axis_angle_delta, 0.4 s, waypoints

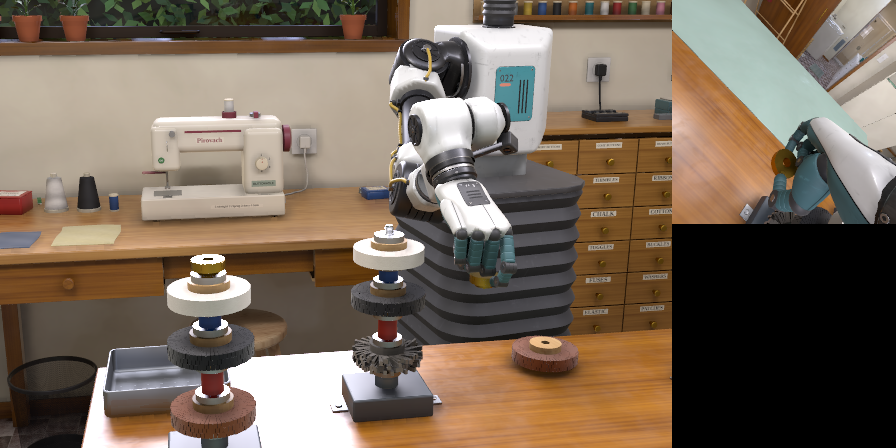R 637 -360 183, 0 1 -100, 100 8 0, 20, tips 16 22 107, 17 69 108, 7 45 63, -10 43 56, -22 42 51. Base. Camera 1610 -899 551, -92 31 -25, 32 95 0

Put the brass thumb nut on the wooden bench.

position: 0.0 0.0 -12.1; rotation: -0.01 -0.02 -1.00 16.0; gripper: 0.4; thumb: 0.0 1.0 -0.4; index: 0.3 -1.1 -0.5; middle: 0.0 0.0 0.0; ring: 0.0 0.0 0.0; little: 0.1 0.0 0.0
base: 0.0 0.0 0.0
